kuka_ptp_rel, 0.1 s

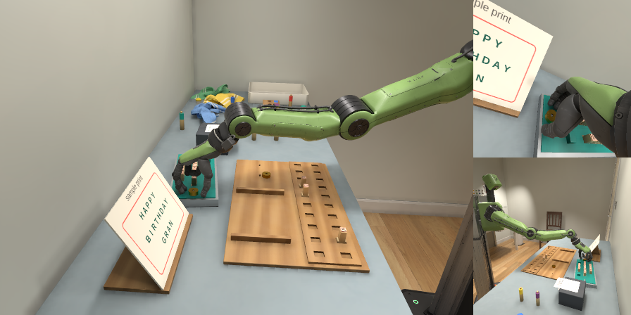R joints 57 28 37 -60 33, 698 -504 41, 11 5 -99, 64 -77 3, 41, tips 15 17 125, 23 72 125, 6 73 125, -10 40 66. Torso joints 616. Base. Camera 1045 160 482, -53 -73 -42, -81 58 3

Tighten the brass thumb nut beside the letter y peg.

PTP_REL {A1 0.37, A2 -0.06, A3 -0.43, A4 0.06, A5 -2.39}
GRIP(14.8)
SET_thumb({thumb_x -0.9, thumb_y -5.9, thumb_z 1.3})
SET_index({index_x 0.0, index_y 4.1, index_z 0.7})
SET_middle({middle_x 0.0, middle_y 3.4, middle_z 1.1})
SET_ring({ring_x 0.0, ring_y 0.0, ring_z 1.4})
